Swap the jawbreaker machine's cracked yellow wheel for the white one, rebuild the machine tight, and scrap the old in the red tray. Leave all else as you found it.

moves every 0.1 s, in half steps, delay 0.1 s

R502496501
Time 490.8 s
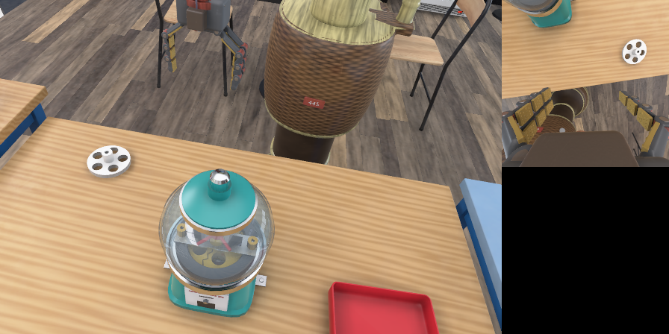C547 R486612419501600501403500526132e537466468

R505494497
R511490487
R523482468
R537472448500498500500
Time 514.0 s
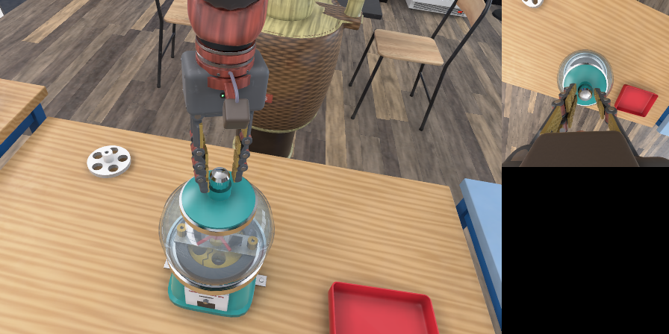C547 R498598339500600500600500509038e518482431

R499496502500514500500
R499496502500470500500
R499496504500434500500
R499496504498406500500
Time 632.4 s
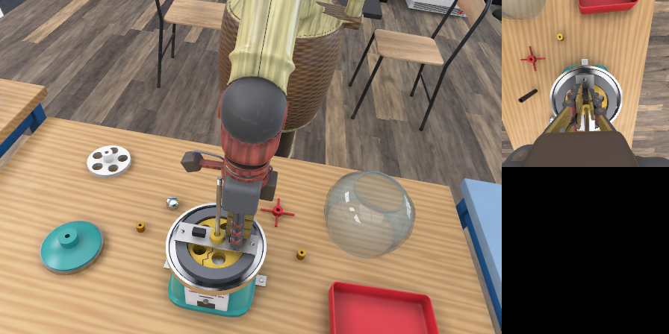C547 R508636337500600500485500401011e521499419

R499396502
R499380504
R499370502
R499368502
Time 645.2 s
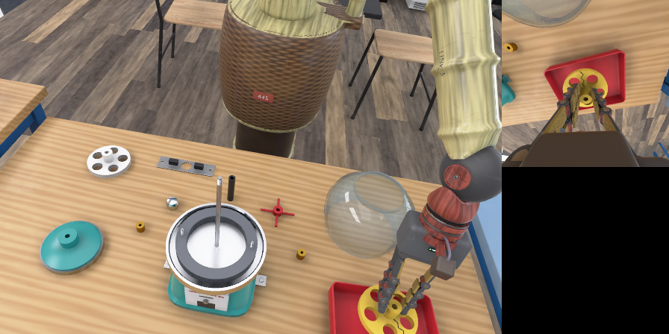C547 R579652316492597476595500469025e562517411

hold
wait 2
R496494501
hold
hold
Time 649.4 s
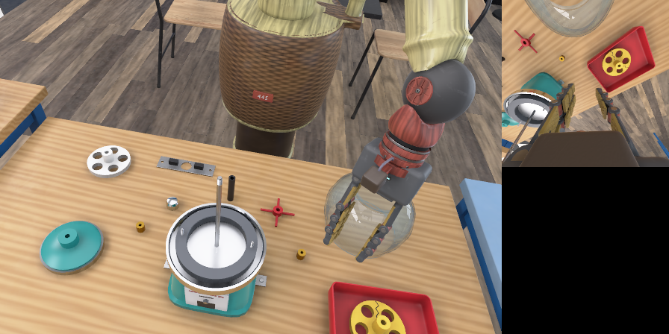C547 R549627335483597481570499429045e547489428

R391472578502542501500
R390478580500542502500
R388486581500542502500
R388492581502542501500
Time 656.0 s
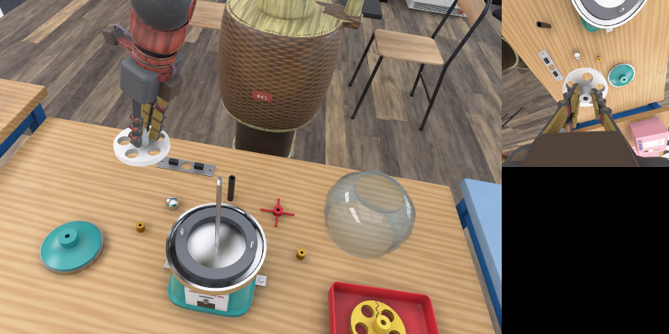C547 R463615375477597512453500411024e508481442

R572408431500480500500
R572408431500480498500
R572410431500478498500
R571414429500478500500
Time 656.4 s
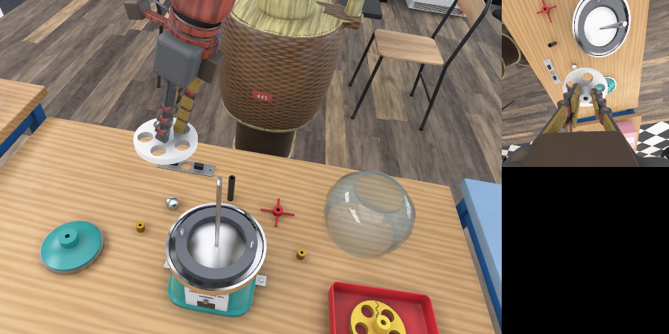C547 R480594359475597508469500405024e519475442

R571426429500480500500
R572452431500482498500
R567478435500484498500
R553498448500488500500
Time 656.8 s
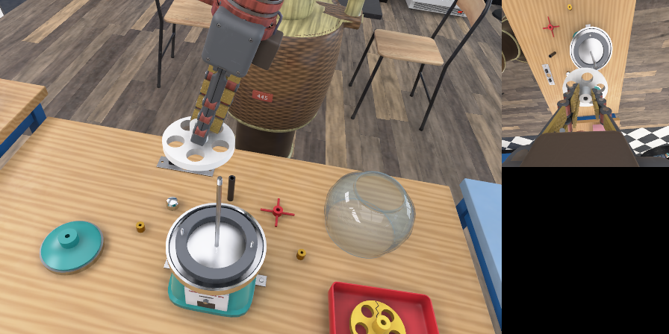C547 R496584344474597505482501402024e526477437

R539508464498492500500
R519516483
R505516497498498499500
R499510502
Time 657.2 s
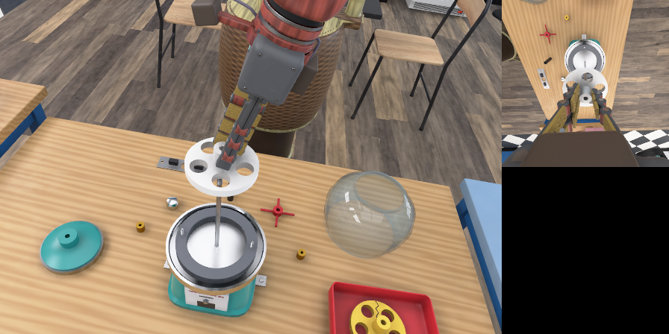C547 R501587338474597504486500401024e528480433

R499502502
hold
hold
hold
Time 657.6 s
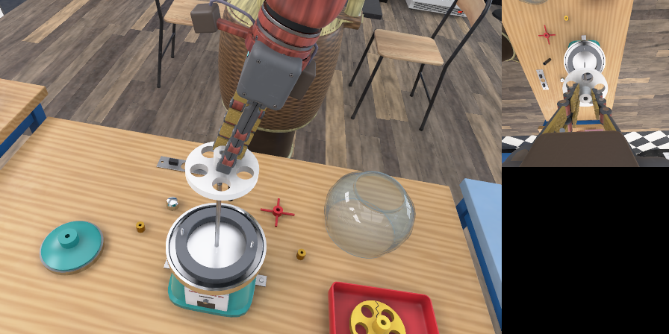C547 R501588338474597504486500401024e528480433

hold
R495496505
R493496506
hold
hold
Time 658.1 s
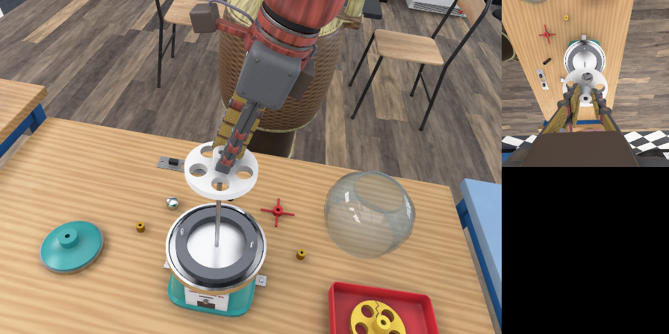C547 R501588338474597504486500401024e528480433

hold
R499498502
R500502502
R500504502
R499506504
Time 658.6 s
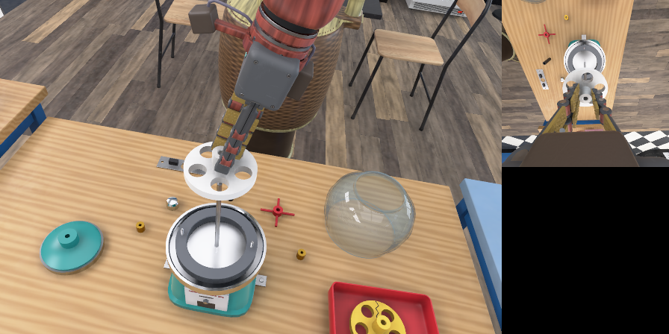C547 R501589338474597504486500401024e528480432

R499508504
R499510502
R499508502
R499508502
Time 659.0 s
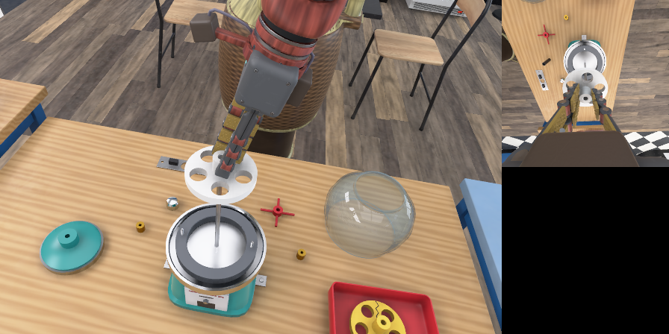C547 R501591338474597504486500401024e528481432

R499506504
R499502504
hold
hold
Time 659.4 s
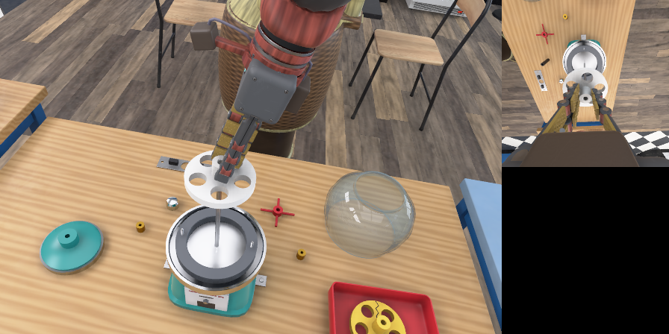C547 R501593338474597503486500401024e528481431

R499506504
R499522504
R499550504
R500574502
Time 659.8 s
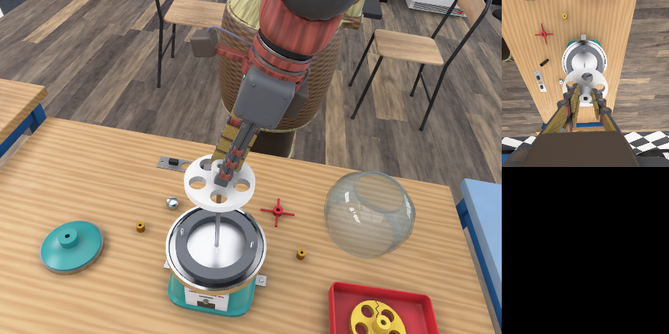C547 R501598338474596503486499401024e527483430

R500598502
R501608504
R499610504
R499606504
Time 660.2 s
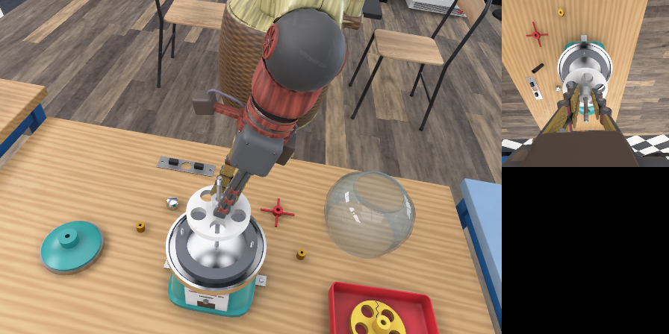C547 R501620338474596504486500401024e527493422

R499588504
R501568504
R500544502
R499530504
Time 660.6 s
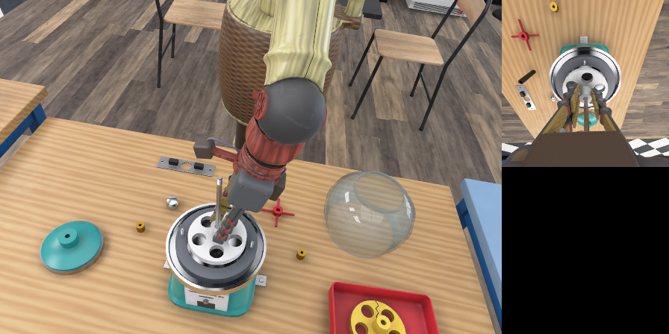C547 R501636338474596504486500401024e526502417

R499520502
R499516502
R500508502
hold
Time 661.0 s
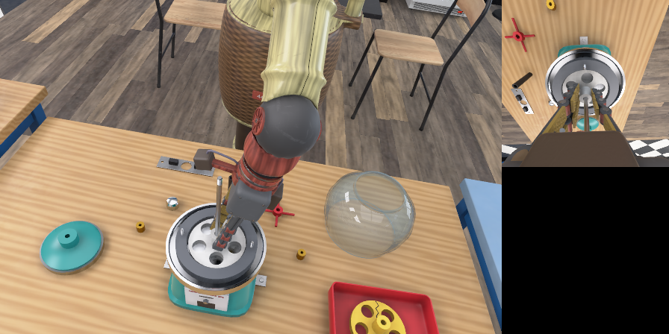C547 R501640338474597504486500401024e526504416

hold
R499496502
hold
hold
hold
R499496502500500500521
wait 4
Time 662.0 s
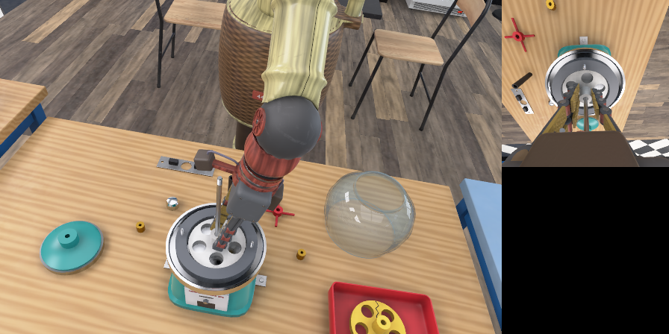C547 R501640338474597504486500401024e526504416

hold
hold
hold
R499492502
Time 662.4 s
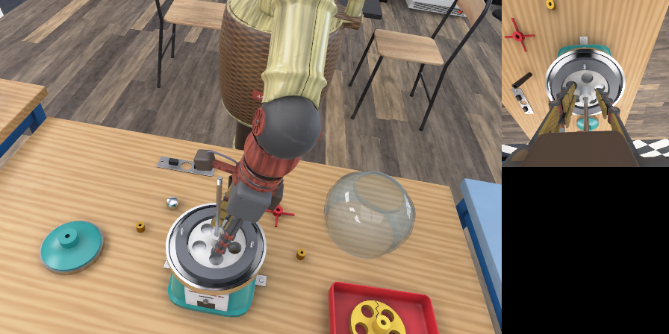C547 R501640338474597504486500401046e526504416

R499482504
R499464504
R499436504
R499406502
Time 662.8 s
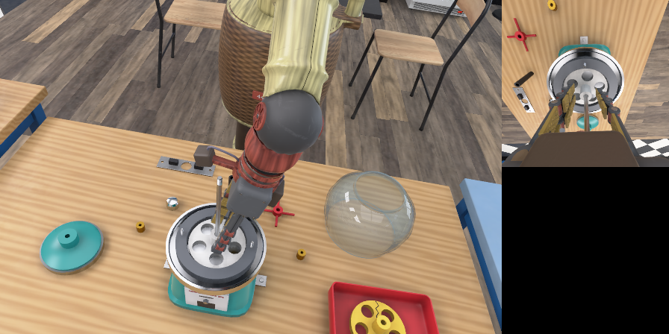C547 R501635338474597504486500401046e526500418

R500382500
R500370502
R499366502
R497370505
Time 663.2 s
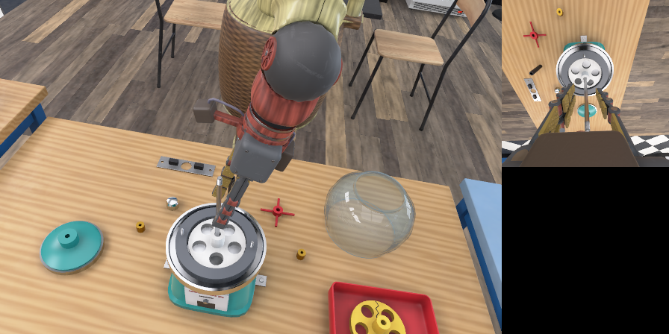C547 R501611338474597503486499401046e527487427

R498386507
R496410517500500498483
R490440537
R482470564501500496500
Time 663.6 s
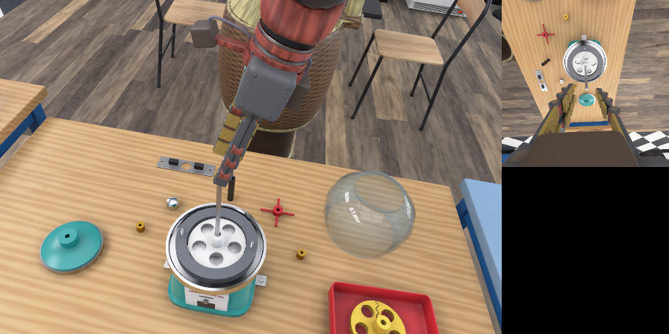C547 R500590340475597503486499401046e527478436

R478496588501500494500
R474524599500500492500
R474556599500500492500
R477580592500500492500
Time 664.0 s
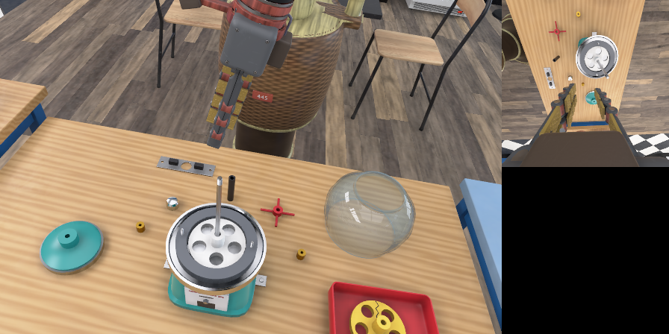C547 R496591358479598502486499401032e524471448

R480592587500500490500
R479594585500500490500
R478594588500500492500
R478594590500502492500
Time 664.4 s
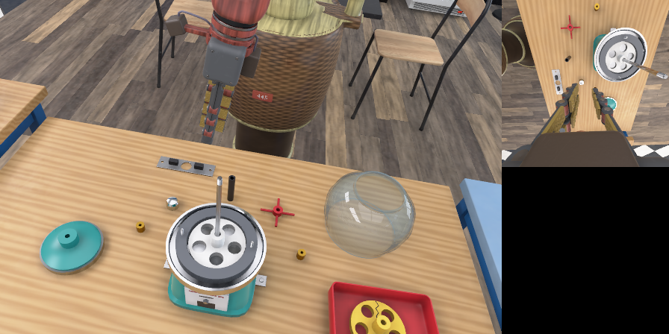C547 R492611376486599502487500401029e520472451

R478594590498502492500
R478594588498500492500
R480594587498500492500
R481598583500500490500
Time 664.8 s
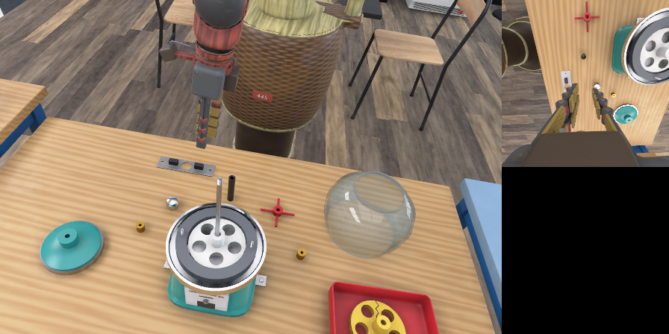C547 R487632395492600501486500401028e512478450

R481604576500500490500
R484604563498500492500
R488594546499500496500
R493576530500500498500
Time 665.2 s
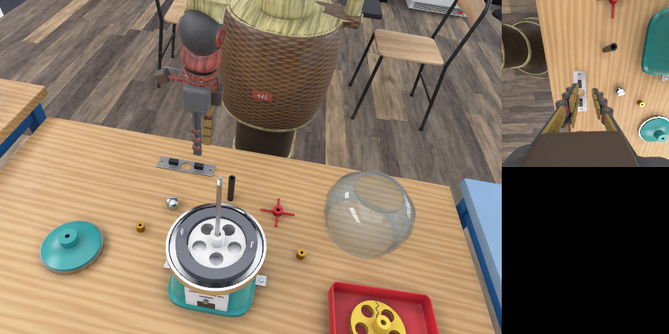C547 R484654409499600500486500401029e502490443

R497552515
R501528506
R502508501
hold
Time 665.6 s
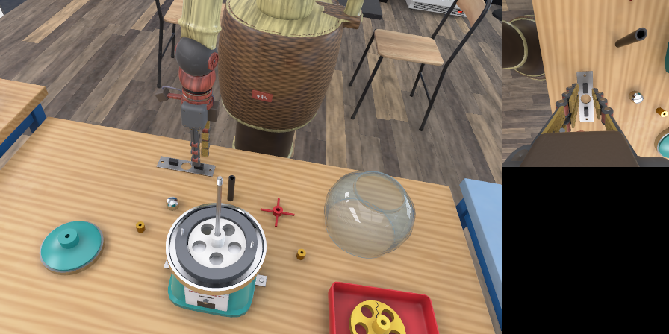C547 R483664412500600500486500401029e499496440

hold
hold
hold
R502498500
hold
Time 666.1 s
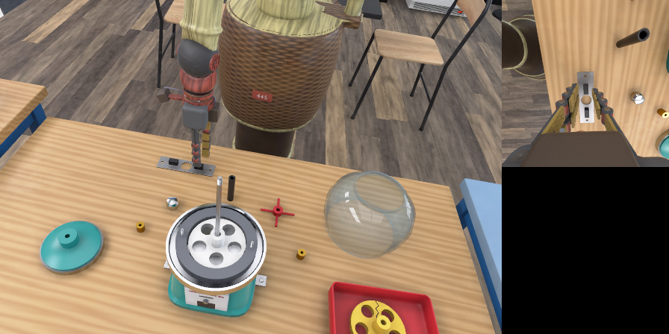C547 R483664412500600500486500401029e499496440

hold
hold
R500510500
R500522500500500500479
R500528502
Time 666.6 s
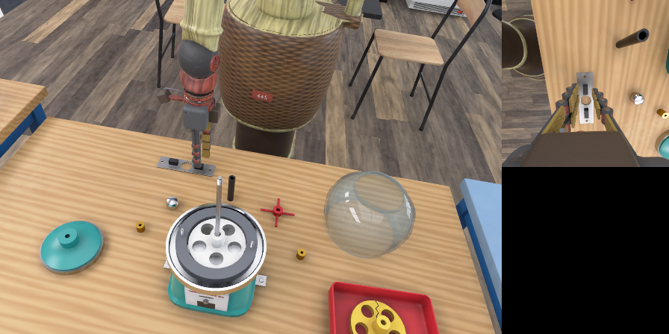C547 R483666411500600500486500401029e498498438

R500524502500500500472
R501514504
hold
hold
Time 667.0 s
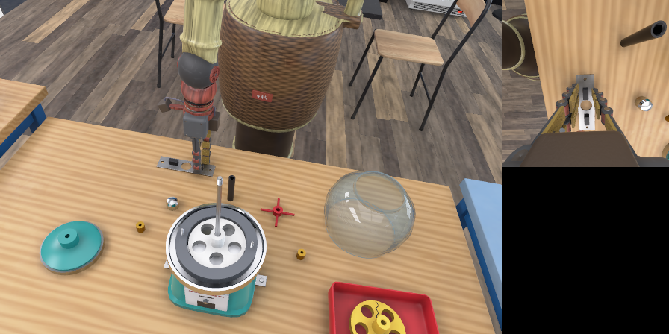C547 R483671411500600501486501401023e497501437

hold
hold
hold
hold
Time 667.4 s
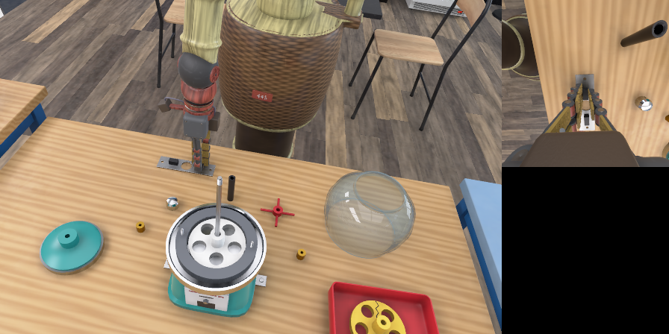C547 R483671412500600500486500401012e497501437

hold
hold
R500496500
R500486500
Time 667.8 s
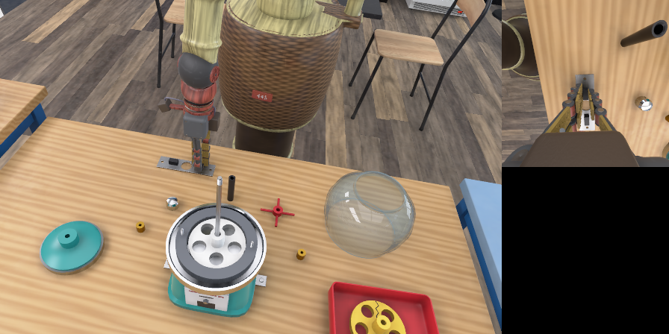C547 R483671412500600500486500401011e497501437

R500472500
R502446500
R503420497
R503394489
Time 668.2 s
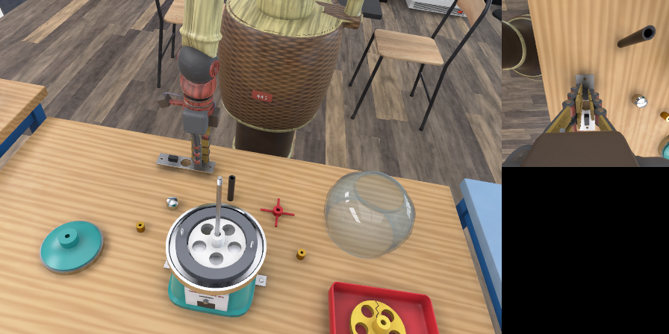C547 R483664411500600500486500401011e500493442

R507380480
R513376460
R519380442
R524384428
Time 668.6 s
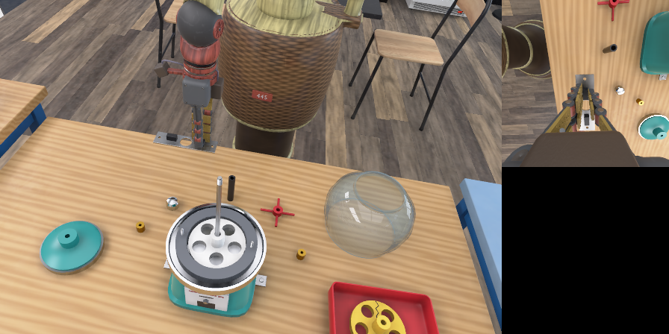C547 R485640405499600500486500401011e509478452

R526388422
R526390422
R526390422
R526390422
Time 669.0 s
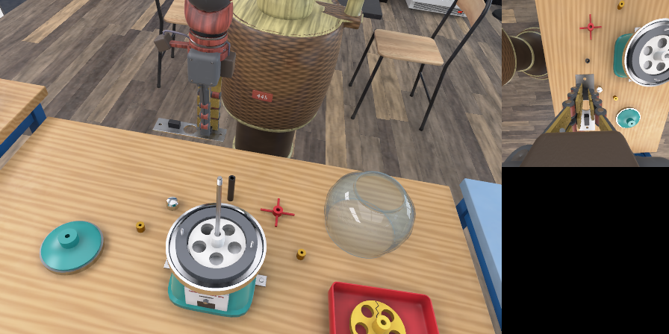C547 R491617389499600501486501401011e516470455

R526390420
R527398415
R529410407498500499500
R532432396
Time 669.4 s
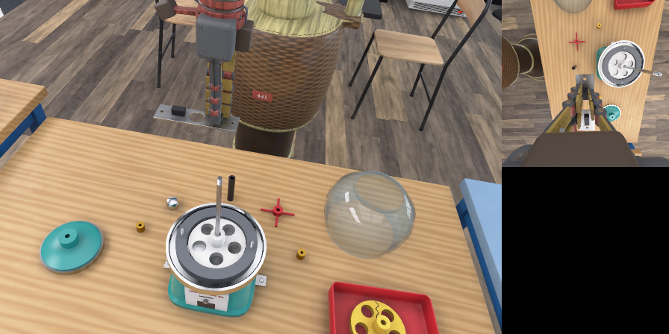C547 R497595371499600501486501401011e520467453

R536454386
R535478389
R531492400
R525504424
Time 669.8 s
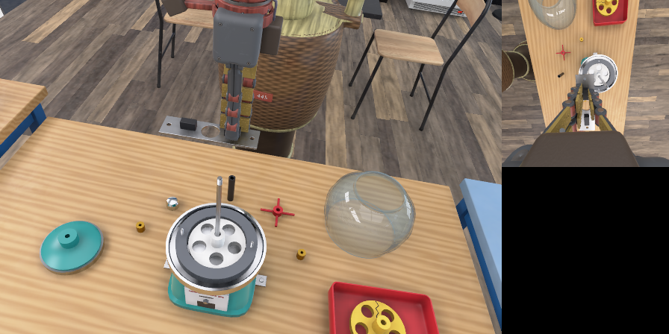C547 R504588347500600501486501401011e522475439

R516508449
R508516475
R501516494
R499512502
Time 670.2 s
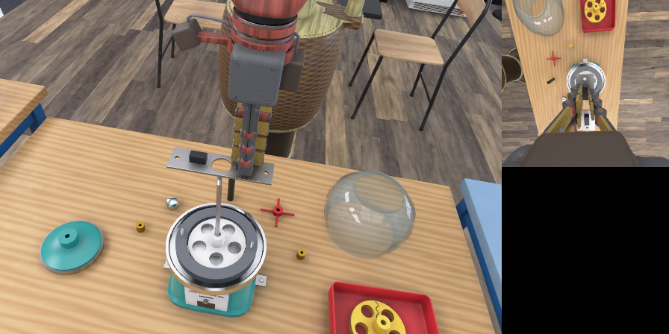C547 R508591337500600500486500401011e523480433

hold
hold
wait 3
R497494505
hold
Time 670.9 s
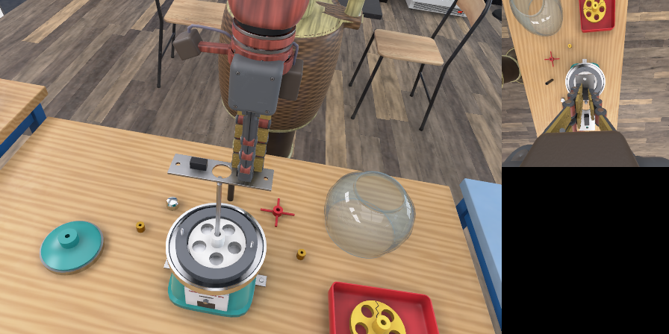C547 R508592337500600500486500401011e523480433

hold
R497496503
hold
R499498502
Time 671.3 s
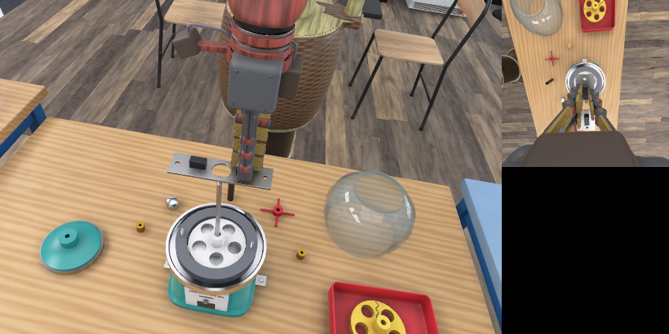C547 R507592337500600500486500401011e523480433

R499504502
R499516502
R499536502
R499554504
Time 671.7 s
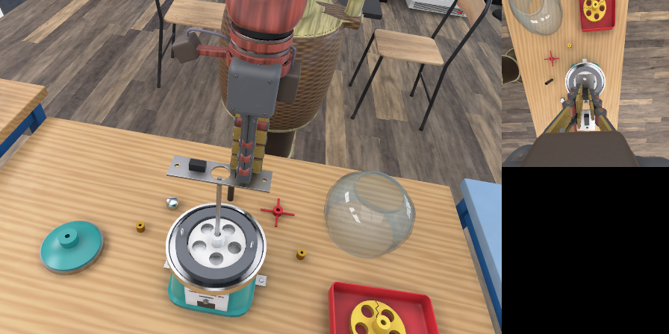C547 R507594337500600500486500401011e523481432

R499576504
R499590502
R499600502
R499598502
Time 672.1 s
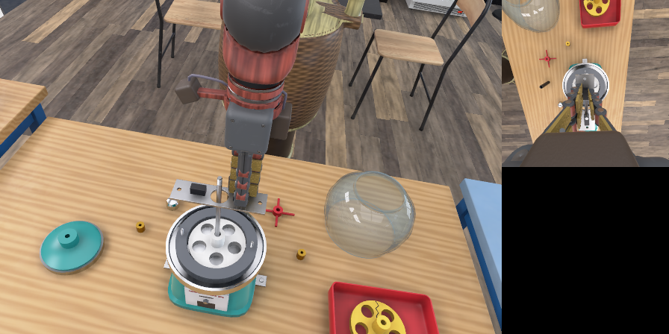C547 R507610337500600500486500401011e522487427

R499582502
R499564504
R499542504
R499524504
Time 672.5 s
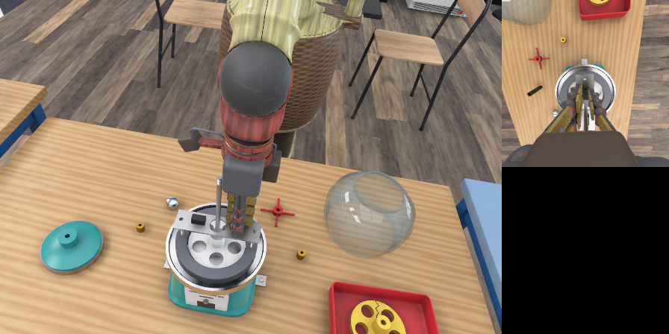C547 R507630337500600500486500401011e521497420

R499508504
hold
hold
hold
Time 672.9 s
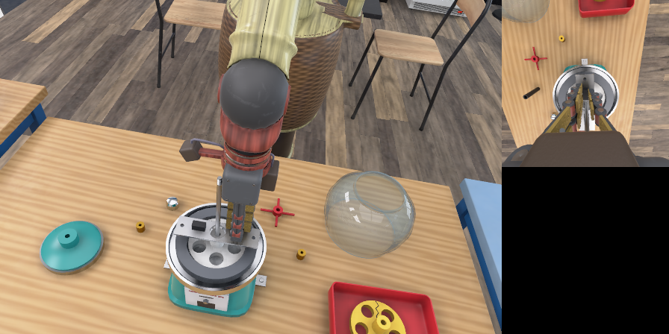C547 R507633337500600500486500401011e521498419

R497500503
R497504505
R497506505
R499506502
R499506502
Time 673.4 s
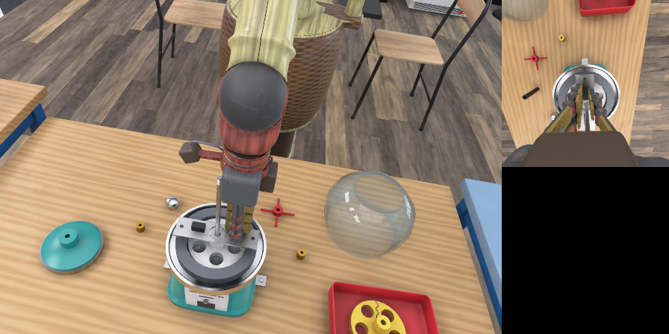C547 R507634337500600500486500401011e520499419

R499508502
R499508504
R499508502
R499508502
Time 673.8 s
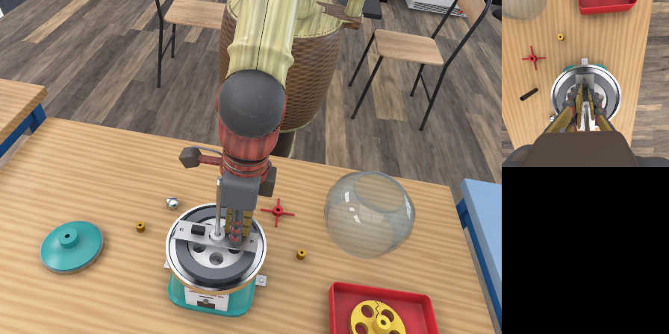C547 R507637337500600500485500401011e520500418

R499508502
R499506502
R499504502
hold
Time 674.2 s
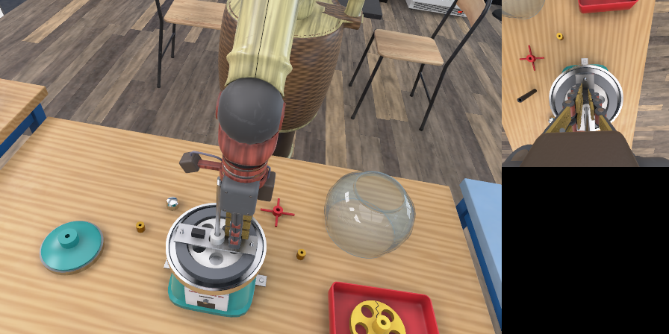C547 R507639337500600500486500401011e520501417

R499502504500500500500
hold
hold
R499496502
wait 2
